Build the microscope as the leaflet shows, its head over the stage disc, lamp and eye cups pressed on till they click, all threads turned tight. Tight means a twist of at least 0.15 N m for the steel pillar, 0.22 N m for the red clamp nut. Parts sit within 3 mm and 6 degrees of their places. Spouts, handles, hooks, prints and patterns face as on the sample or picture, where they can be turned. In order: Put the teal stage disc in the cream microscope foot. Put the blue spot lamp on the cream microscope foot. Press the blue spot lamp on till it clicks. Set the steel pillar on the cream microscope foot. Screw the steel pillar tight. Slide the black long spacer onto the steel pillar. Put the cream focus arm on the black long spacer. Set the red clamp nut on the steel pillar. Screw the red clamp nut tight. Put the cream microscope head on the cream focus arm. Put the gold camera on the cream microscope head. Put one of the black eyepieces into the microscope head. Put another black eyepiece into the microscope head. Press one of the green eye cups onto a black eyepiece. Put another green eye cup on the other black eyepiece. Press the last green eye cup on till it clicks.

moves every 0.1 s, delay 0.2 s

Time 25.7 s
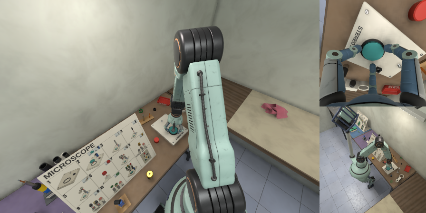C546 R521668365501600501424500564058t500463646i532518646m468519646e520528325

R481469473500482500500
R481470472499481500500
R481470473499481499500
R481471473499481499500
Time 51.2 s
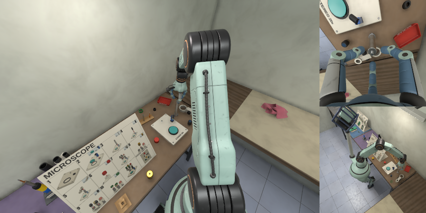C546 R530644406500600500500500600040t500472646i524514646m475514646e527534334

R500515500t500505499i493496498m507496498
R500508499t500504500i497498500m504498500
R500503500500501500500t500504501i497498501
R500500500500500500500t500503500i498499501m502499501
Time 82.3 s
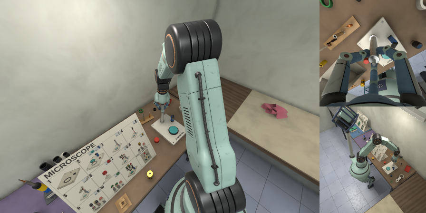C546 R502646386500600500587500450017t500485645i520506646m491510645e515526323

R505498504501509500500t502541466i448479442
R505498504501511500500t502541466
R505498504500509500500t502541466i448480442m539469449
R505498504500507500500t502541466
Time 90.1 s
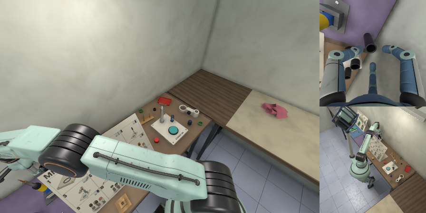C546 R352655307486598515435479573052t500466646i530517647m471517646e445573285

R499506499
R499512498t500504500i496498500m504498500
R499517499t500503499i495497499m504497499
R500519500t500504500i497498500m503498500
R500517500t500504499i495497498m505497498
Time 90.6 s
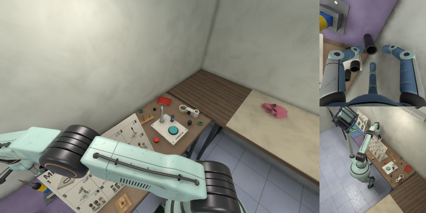C546 R352659306485598515435479573046t500469646i527516646m473516646e444575285

R500511500t500503501i497498501m503499501
R500506500t500503501i497498501m503498501
Rt500503501i498499501m502499501
Rt500505500i496498500m504498500
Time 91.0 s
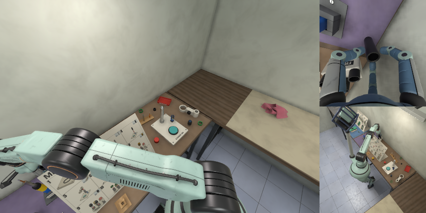C546 R352664306485598515435479573038t500472647i523513647m477514646e443578285

Rt500506500i495497500m504497500
Rt500505500m504498500
Rt500502499i497498499m503498499
Rt500507496i491495495m509495495
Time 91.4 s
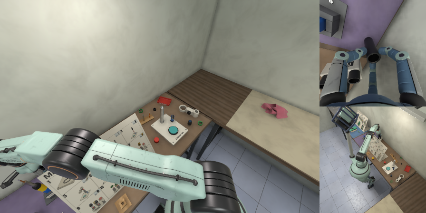C546 R352664306485598515435479573031t500477647i520512647m479512647e443578285

Rt500512495i485491492m515491492
Rt500513494i484491491m516491491
Rm516492492
R500498500i485491492
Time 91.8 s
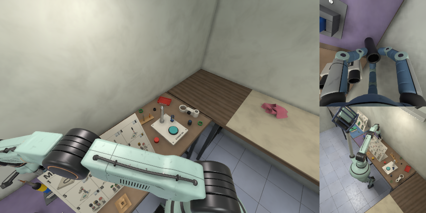C546 R352664306485598515435479573028t500478646i519511646m481511646e443578285

R500491500m515492493
R501482500500500501500
R504468502500499503500
R508456504499499505500
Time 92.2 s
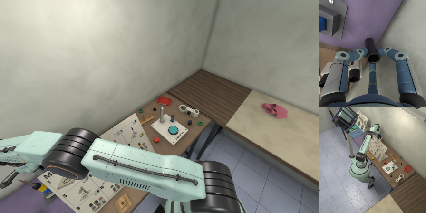C546 R352662306485598515435479573028t500478646i519511646m481511646e444575285

R514450507498499508500
R518450510498499511500
R520450511499499513500
R521450510500500513500
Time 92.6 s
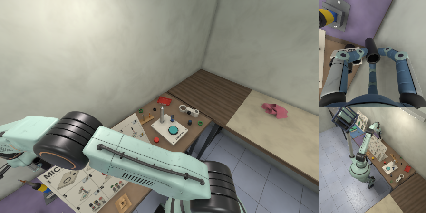C546 R357641309473595513437472572028t500478646i519511646m481511646e455553287

R521450510500500512500
R521450510500501511500
R522452512501502511500
R524454513501502511500
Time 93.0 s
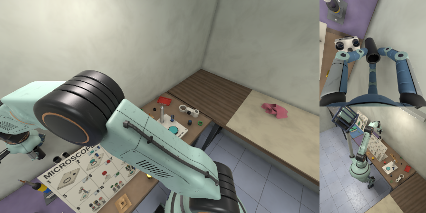C546 R365622313457589513442462572028t500478646i519511646m481511646e472532288

R528457515502503512500
R533460517503503513500
R538470519502504512500
R543479522502506510500
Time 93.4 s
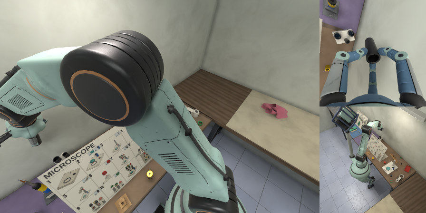C546 R375602319442580517453450573028t500478646i519511646m481511646e492519286

R545490525502507506500
R547497526501508502500
R547500526500509500500
R547500526500509499500
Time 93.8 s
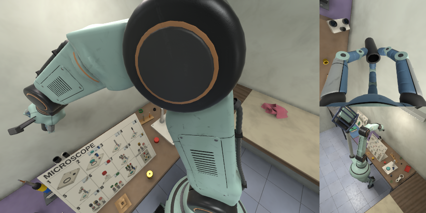C546 R394594328434571525466443575028t500478646i519511646m481511646e509512283

R547500526500509498500
R548501526500510497500
R548501526501511497500
R548501527501511498500
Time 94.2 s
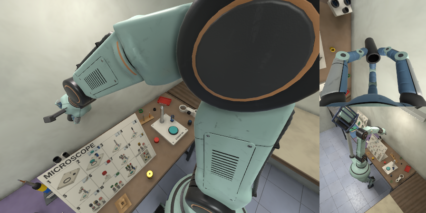C546 R417595340440572534477443579028t500478646i519511646m481511646e520509279

R547502527500511498500
R548504527500512497500
R548506527499512497500
R547506527499513496500
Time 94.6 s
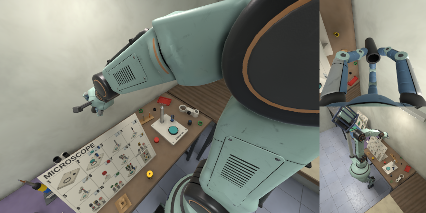C546 R435595350447573542487443581028t500478646i519511646m481511646e528508274

R547507527498513495500
R547508527496513494500
R547509528495514493500
R547510528493514492500
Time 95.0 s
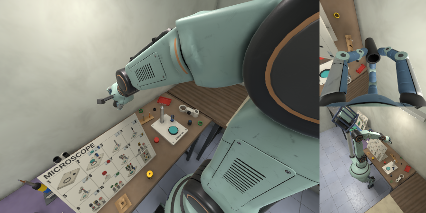C546 R456598361459577549499446584028t500478646i519511646m481511646e529507271

R543509526491513491500
R541509525490513490500
R539509524489513490500
R538509524488512491500
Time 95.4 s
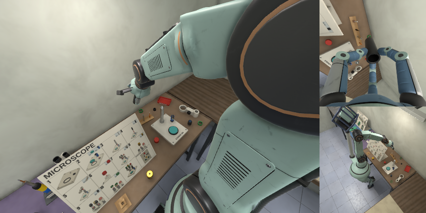C546 R478603372480587545512457589028t500478646i519511646m481511646e526508276

R537509523487512491500
R537510523488512492500
R533512520489511493500
R527515516490509494500
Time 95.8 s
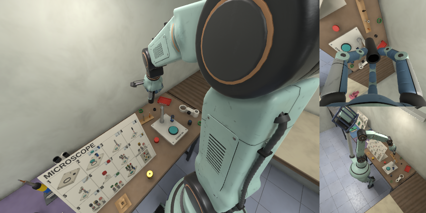C546 R494607381497595530524472593028t500478646i519511646m481511646e521510288

R517521511494505496500
R509525506498503498500
R503522502
R501516500
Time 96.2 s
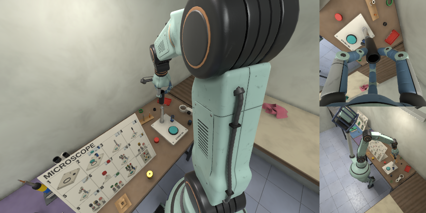C546 R503615386505598520531480593028t500478646i519511646m481511646e519513299

R500509500
hold
hold
hold
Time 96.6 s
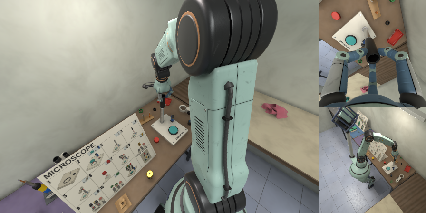C546 R503620386505598520531479593028t500478646i519511646m481511646e518514301

R500500500499500500500
R499502500498500500500
R499503501497500500500
R499503501497499500500i486490493m516493493
R500503501497499500500
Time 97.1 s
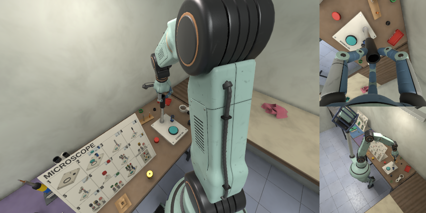C546 R503621386505598518531481593028t500478646i519511646m481511646e518515303

R500503500
R500504500
R500504500
R500504500
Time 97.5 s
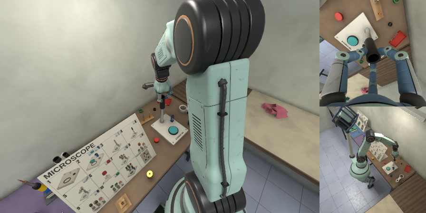C546 R503622386505599515530484594028t500478646i520510646m482512646e518516304

R500504500
R500504500i484492493m514492493
hold
hold
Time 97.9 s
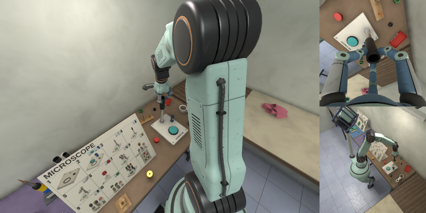C546 R503624386505599515530484594028t500478646i520510646m482512646e517516305

hold
R500507500
R500515500
R500524500
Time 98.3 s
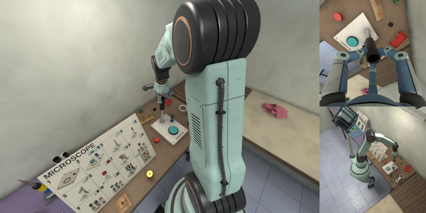C546 R503624386505599515530484594028t500478646i519511646m481511646e517516306

R500530500
R500534500
R500534500
R500534500
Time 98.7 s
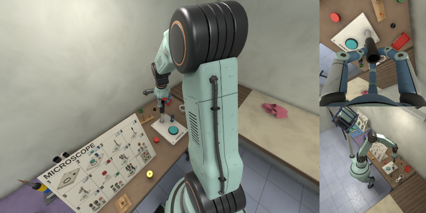C546 R503636386505599515530484594028t500478646i519511646m481511646e515520312

R500533500
R500528500
R500522500
R500516499
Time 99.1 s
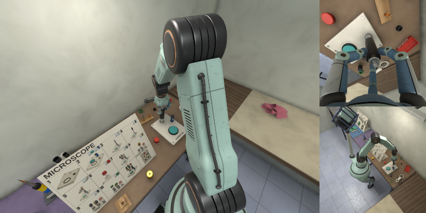C546 R503650386505599515530484594028t500478646i519511646m481511646e513525320

R500511499
R500505500
hold
hold
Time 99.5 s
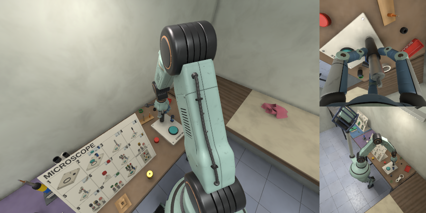C546 R503656386505599515530484594028t500478646i519511646m481511646e512527323

R500500500
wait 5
R500500500i485490492m515492493
hold
Rt500508497i489493495m511494496
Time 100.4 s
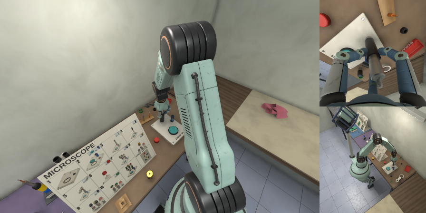C546 R503656386505599515530484594028t500478646i519511646m481511646e512527323

R500501500500501500500t500503499i497498499m503498499
Rt500499500i501501500m499501500
R500502500t500497500i503502500m497502500
R500500501t500495500i505503500m496502500
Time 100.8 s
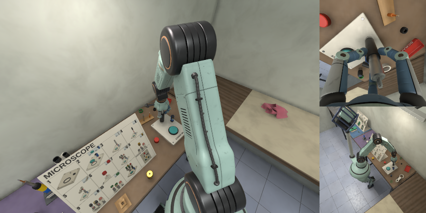C546 R503656386505599515531484594031t500477646i521512646m480512646e512527323

R500491501t500491500i508505500m492504500
R500479500t500493500i506504500m494503500
R501466499t500496500i503502500
R503460500t500494500i506503500m494503500
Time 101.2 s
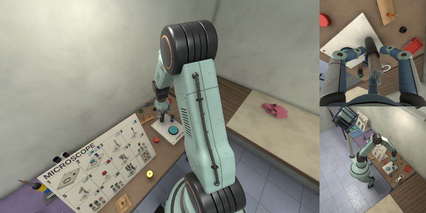C546 R503652386505599515531484594046t500469646i527516646m474515646e513526320

R507464502502502501500t500494500
R513476504504504502500
R520491506508507503500m498501500
R526503508511510504500m499501500
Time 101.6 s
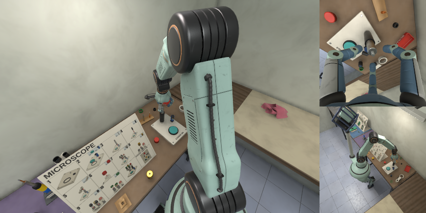C546 R506638387504598518534482592058t500463646i532518646m468518646e517519312

R533510510512512504500
R540513512511514504500
R545516513506517503500
R549517515502518502500
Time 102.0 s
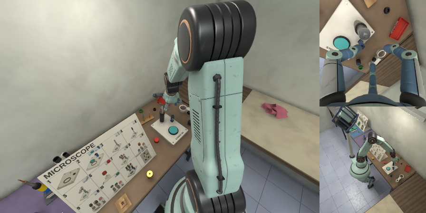C546 R519641392502594533550470581059t500462646i533519646m467519646e521518311

R549518516500518502500
R549517516499518502500
R548517516496517502500
R546516515493517503500
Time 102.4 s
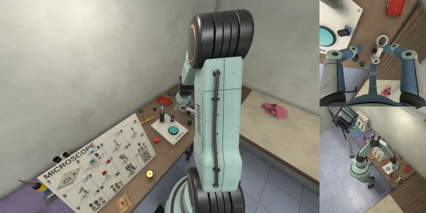C546 R540648398508594533571472564059t500462646i533519646m467519646e528524321

R541514514489515504500
R536512513487513505500
R532511511487511506500
R529512510488509506500
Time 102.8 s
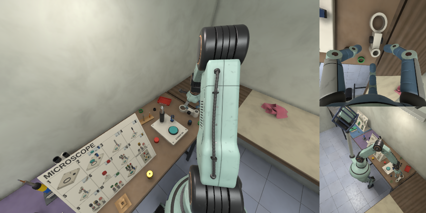C546 R558654403507598516586486549059t500462646i533519646m467519646e537533333

R522517508490507505500
R516521505493505504500
R508520503497503502500
R502515501
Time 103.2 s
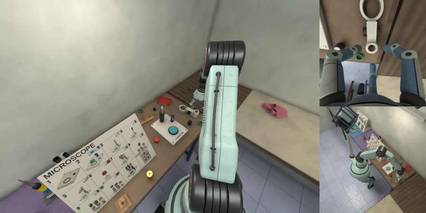C546 R568662406500600500592500540059t500462646i533519646m467519646e545544342

R499508500
hold
hold
R500500499
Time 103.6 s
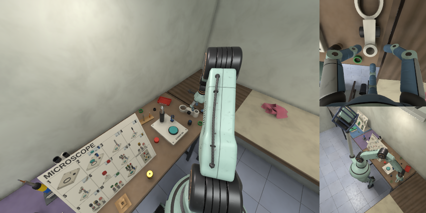C546 R568665407500600500592500540059t500462646i533519646m467519646e546547344

R500504497
R499509494500499500500t500504500i496498500m504498500
R499515495t500507499i491495498m508495498
R499519497t500504500i497498500m503498500
R500517499t500509498i489494497m511494497
